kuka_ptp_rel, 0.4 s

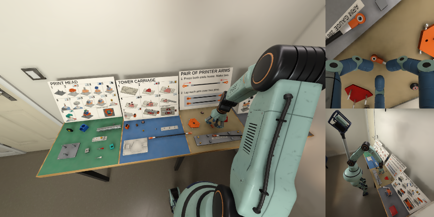R joints 26 34 111 5 30 -53, 410 -212 33, 1 -1 -100, 92 38 1, 25, tips 0 -21 133, 18 10 132, -18 10 133. Torso joints 300. Base. Head -8 50. Camera 48 200 696, 64 -9 -77, -14 -99 0

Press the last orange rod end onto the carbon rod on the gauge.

PTP_REL {A1 -0.18, A2 0.40, A3 -0.37, A4 -0.08, A5 0.22, A6 -0.14}
GRIP(25.5)
